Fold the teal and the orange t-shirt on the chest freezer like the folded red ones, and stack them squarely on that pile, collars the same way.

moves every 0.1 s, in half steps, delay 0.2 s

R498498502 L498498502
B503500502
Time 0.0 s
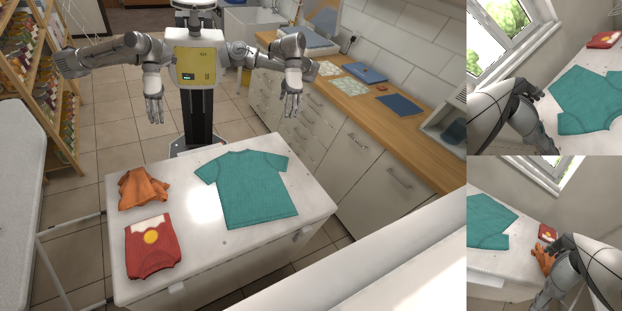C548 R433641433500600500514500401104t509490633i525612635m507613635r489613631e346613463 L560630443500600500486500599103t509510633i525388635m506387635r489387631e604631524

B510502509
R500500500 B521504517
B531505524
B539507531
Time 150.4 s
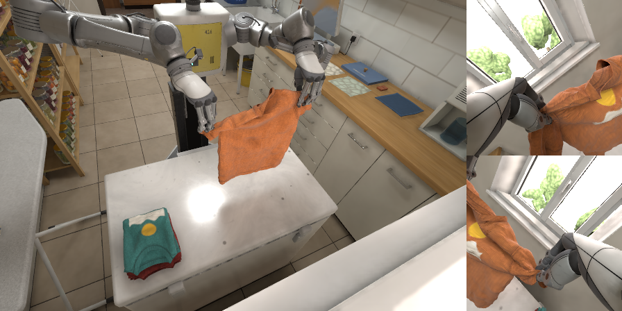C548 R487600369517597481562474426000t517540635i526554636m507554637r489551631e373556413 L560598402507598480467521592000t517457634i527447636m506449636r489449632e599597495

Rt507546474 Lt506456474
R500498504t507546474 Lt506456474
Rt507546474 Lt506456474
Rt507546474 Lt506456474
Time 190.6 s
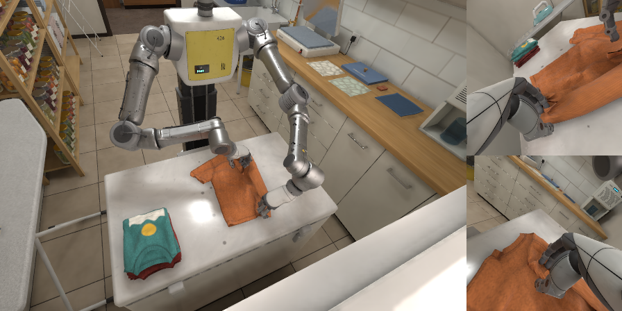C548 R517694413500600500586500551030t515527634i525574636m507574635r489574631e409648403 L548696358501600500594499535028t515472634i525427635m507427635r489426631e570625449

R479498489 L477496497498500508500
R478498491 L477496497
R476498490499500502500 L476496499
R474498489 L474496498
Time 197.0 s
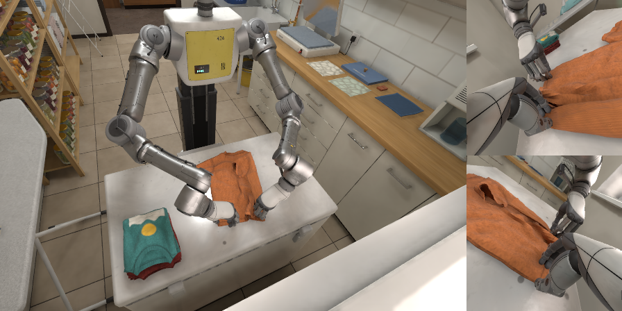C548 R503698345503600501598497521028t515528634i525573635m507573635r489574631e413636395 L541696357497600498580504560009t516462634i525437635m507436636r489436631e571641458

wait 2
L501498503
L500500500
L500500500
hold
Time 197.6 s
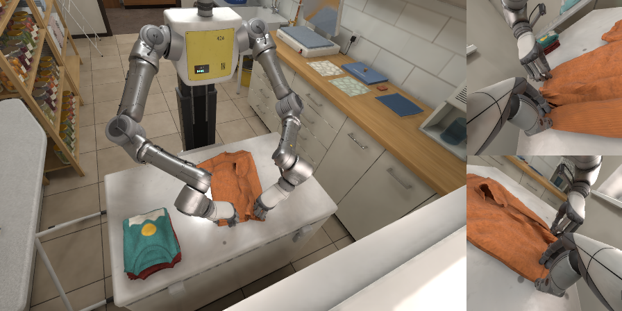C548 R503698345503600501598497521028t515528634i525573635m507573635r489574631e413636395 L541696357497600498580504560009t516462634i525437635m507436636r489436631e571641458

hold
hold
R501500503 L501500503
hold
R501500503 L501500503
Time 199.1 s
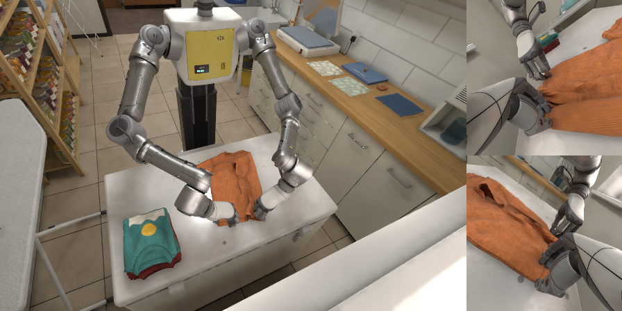C548 R503698345503600501598497521029t515528634i525573635m507573635r489574631e413636395 L541697356497600498580504560010t516462634i525436635m507436636r489436631e570641457

R507502504t501504500i500495500m500496500r500495500
R506502505t501504500i500495500m500496500r500495500 L502500505
R506502505i500495500m500496500r500495500 L504502505
R507502504t501504500i500495500m500496500r500495500 L507502504
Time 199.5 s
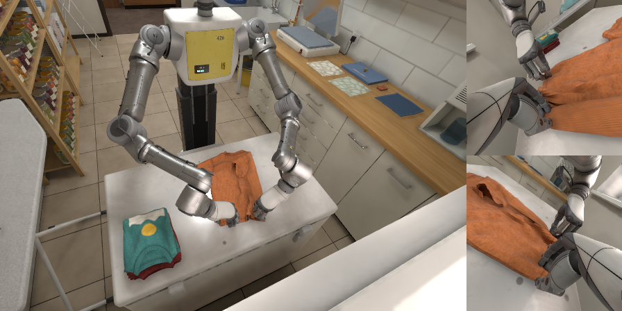C548 R504698345503600501598497521022t515531634i525568635m507569635r489569631e414636395 L541698356497600498580504560009t516463634i525437635m507437636r489436631e570641457

R507502504t501504500i500495500m500496500r500495500 L511502505
R507502504i500495500m500496501r500495500 L512502506m500500499
R507502504t501504500i500495500m500496501r500495500 L515502506
R506504505t501504500i500495500m500496500r500495500 L515502506i499500501
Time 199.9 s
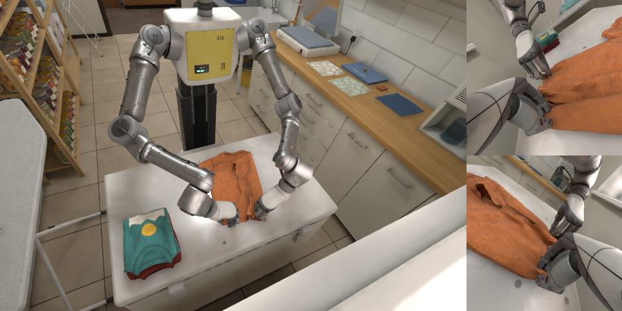C548 R505698346504600501598496521011t516535634i525562635m507563635r489562631e415637395 L542698356497600498580504560010t516463634i525436635m507437636r489436631e571641457

Rt501504500i500495500m500495500r500495500 L515504506m499499500
Rt501505500i500495499m500496500r500494500 L515504506
Rt501506500i500496499m500496500 L515504506i500501500
Rt501507500m500495500 L512506506m500500501
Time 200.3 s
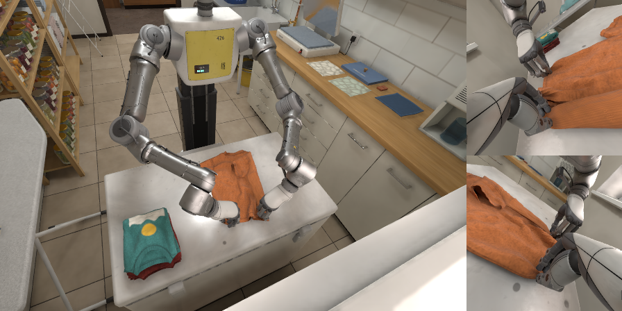C548 R506698346504600501598496521002t516538634i525555636m507557635r489556632e416637395 L545698357497600497580504560010t516462634i524436636m506437635r489436631e572641458

Rt501504499i499499500m500499500 L511504505
R499504502t503522492i497489496m499494497 Li500502499
Rt505538482i494480491m499489494 L505506503
Rt507548473i492474486m499485492 Lm501500500
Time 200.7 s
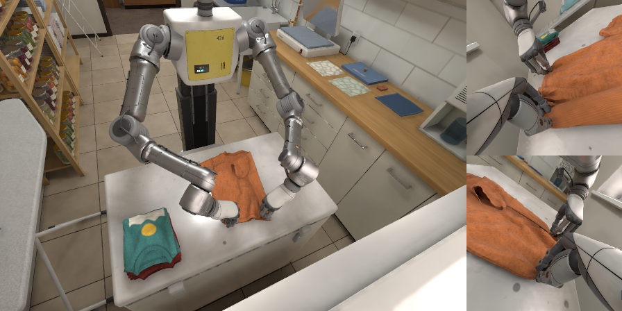C548 R506698346503600500598497521000t516539636i526554636m507555636r489551632e416637395 L547697357497600497580504560010t516462634i524436636m506436635r489436631e573641458

Rt507548472
Rt507547473m498486492 L502504505
Rt507547473 Li501500499
Rt507547473
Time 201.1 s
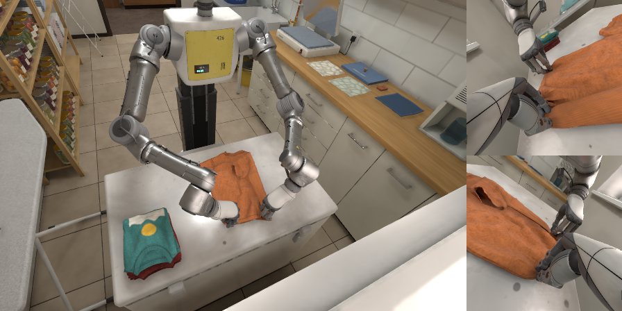C548 R506698346503600501598497521000t517541635i526552635m505553635r489551632e416637395 L547698357497600497580504560009t516463634i524437635m507437635r489436631e572641458

Rt507546473m498487493
Rt507546473
Rt507546473 L502498505t499503500i500496501m500496500r500497500
Rt507546473 L504484506t499508500i500492501m499492500r500493500
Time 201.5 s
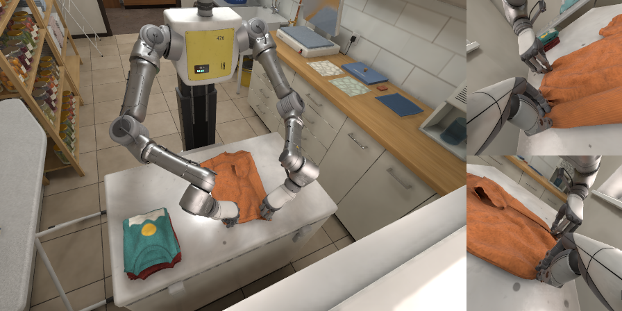C548 R506698346503600500598497521000t517542635i526553635m507552635r489551632e416637395 L548698357497600497580504560009t516462634i525437634m507437635r489436631e573641458

Rt507546473 L504468506t498510500i499487501m499488500r500490500
Rt507546473 L499458511t499509500i499488500m500491500r500491500
Rt507546473 L491456518500502500500t499505500i500495500m500496500
Rt507546473 L479456527502504501500
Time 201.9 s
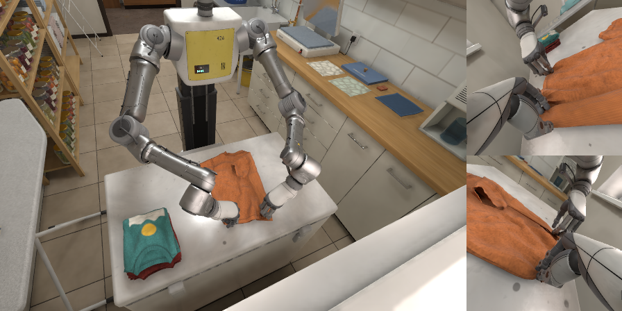C548 R506698346503600501598497521000t517542635i526553635m507552635r489551632e416637395 L548693358497600498580504560027t515471634i525427635m506427635r489428631e574640459

Rt507546473 L465456538502504501500i500502500
Rt507546473 L452460550500504500500
Rt507546473 L442464556500504500500
Rt507546473 L437478557502504501500
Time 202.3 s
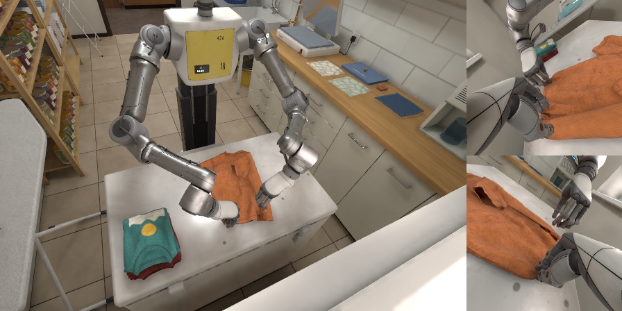C548 R506698346503600501598497521000t517542635i526553635m507552635r489551632e416637395 L543685363497600498581503559033t515474634i525424635m506425635r489424631e579641463

Rt507546473 L435488552502506501500
Rt507546473 L430496549502506501500
Rt507546473 L424498547502504501500
Rt507546473 L421500545502504501500
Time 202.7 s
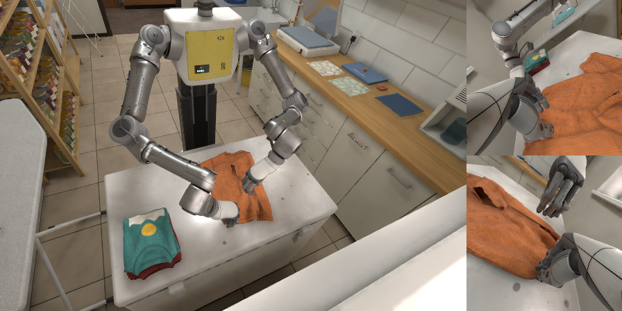C548 R506698346503600501598497521000t517542635i526553635m507552635r489551632e416637395 L530680375498600498583503556033t514474634i525425635m506425635r489424631e582646469

Rt507546473 L419498544500506500500
Rt507546473 L417500543
Rt507546473 L416498540502504501500
Rt507546473 L419498539502504501500
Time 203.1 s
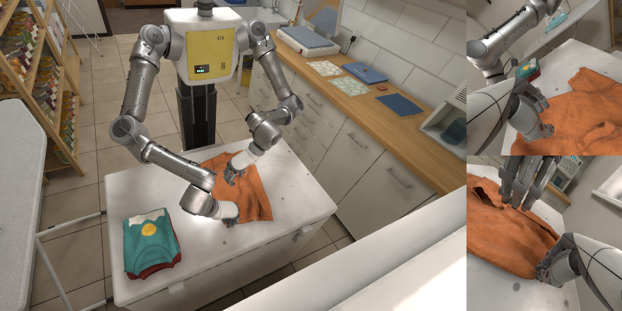C548 R506698346503600501598497521000t517542635i526553635m507552635r489551632e416637395 L511680386498600498585503553033t514474634i525425635m506425635r489424631e578651470

Rt507546473 L423500537499504502500
Rt507546473 L428500535499504502500
Rt507546473 L434502531500504500500
Rt507546473 L442508529500504500500
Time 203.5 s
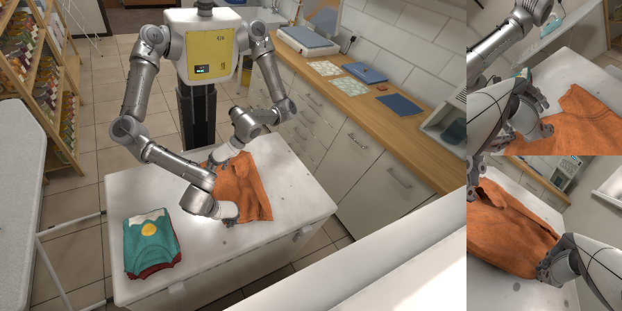C548 R506698346503600501598497521000t517542635i526553635m507552635r489551632e416637395 L493680394497600498586503550033t514474634i525425635m506425635r489424631e571656470

Rt507546473 L449516525
Rt507546473 L455526522500502500500e483508498
Rt507546473 L461532518e496496494
Rt507546473 L469532516499502502500e496500498
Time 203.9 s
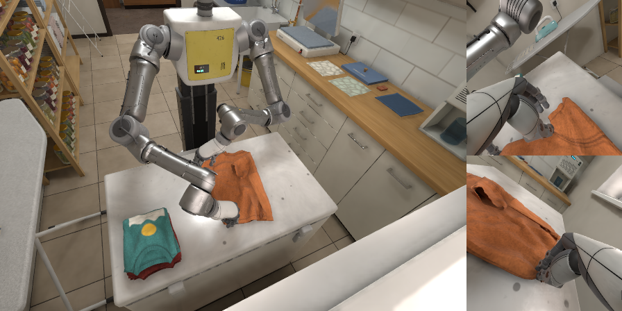C548 R506698346503600501598497521000t517542635i526553635m507552635r489551632e416637395 L480682399498600499587503548033t514474634i525425635m506425635r489424631e564659469

Rt507546473 L477524513
Rt507546473 L488512510
Rt507546473
Rt507546473
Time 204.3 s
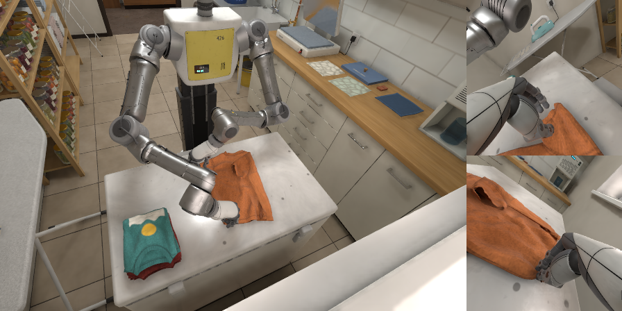C548 R506698346503600501598497521000t517542635i526553635m507552635r489551632e416637395 L474689402497600498588503547033t514474634i525425635m506425635r489424631e562660469

Rt507546473 L502498501
Rt507546473
Rt507546473
Rt507546473 L502498501
Rt507546473
Rt507546473
Rt507546473
Rt507546473
Rt507546473
Rt507546473
Rt507546473 L502502501
Rt507546473 L501508503
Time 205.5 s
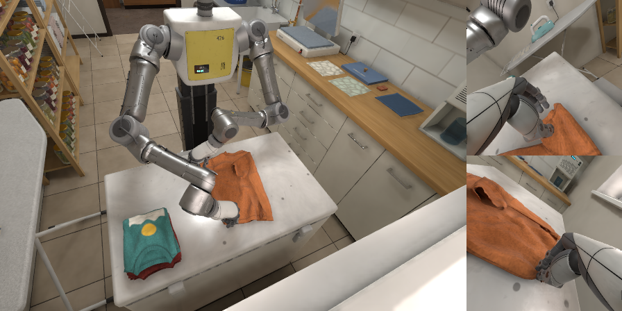C548 R506698346503600501598497521000t517542635i526553635m507552635r489551632e416637395 L474689402497600498588503547033t514474634i525425635m506425635r489424631e562660469

Rt507546473 L500514504
Rt507546473 L498518504
Rt507546473 L498522504
Rt507546473 L498524504500502500500
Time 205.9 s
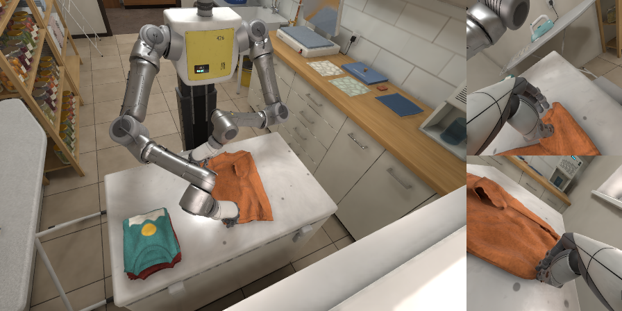C548 R506698346503600501598497521000t517542635i526553635m507552635r489551632e416637395 L474691402497600498588503547033t514474634i525425635m506425635r489424631e562661470

Rt507546473i491474486 L500522504
Rt507546473 L500518504
Rt507546473 L500512504
Rt507546473
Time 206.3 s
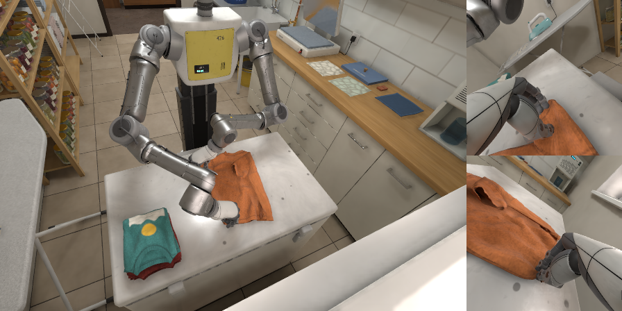C548 R506698346503600501598497521000t517542635i526552635m507552635r489551632e416637395 L473697403497600499588503547033t514474634i525425635m506425635r489424631e561663471

Rt507546473
Rt507546473
Rt507546473
Rt507546473 Lt500499500
Rt507546473 L502502501
Rt507546473
Rt507546473 L501502503
Rt507546473 L499504502
Rt507546473
Rt507546473
Rt507546473 Lt500499499
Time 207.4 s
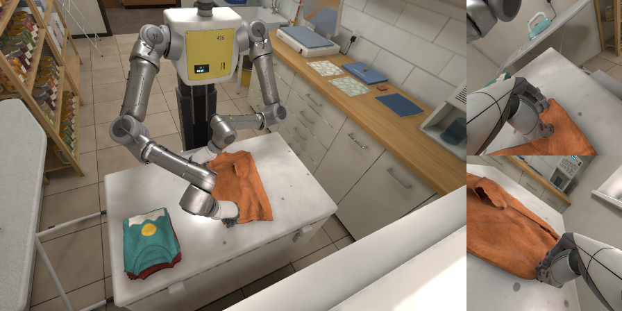C548 R506698346503600500598497521000t517542635i526552635m507552635r489551632e416637395 L473698403497600499588503547032t515474634i525425635m506425635r489424631e561664472

Rt507546473
Rt507546473
Rt507546473
Rt507546473 Lt500499500i500501500r500502500
Rt507546473 Lt500493499i500504499m500502499r500506500
Rt507546473 L503504504t501483497i499509498m500505499
Rt507546473 L504504505t503470490i498517495m500509497
Rt507546473 L506502505t504462482i498522492m500512496r500502500
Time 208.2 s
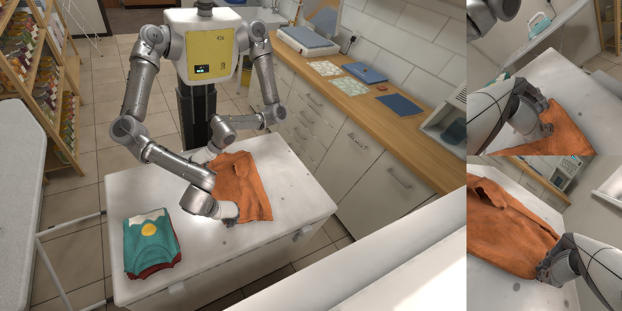C548 R506698346503600500598497521000t517542635i526552635m507552635r489551632e416637395 L473698403497600499588503547030t515472633i525426635m506426635r489427631e561664472

Rt507546473 L506502505t503471485i498518493m500512496r500504500
Rt507546473 L507500504t502477488i498518494r500504500
Rt507546473 L507502504t502478489i498520493m500507499r500504500
Rt507546473 L508504506t502477487i499522491m500507498r500504500
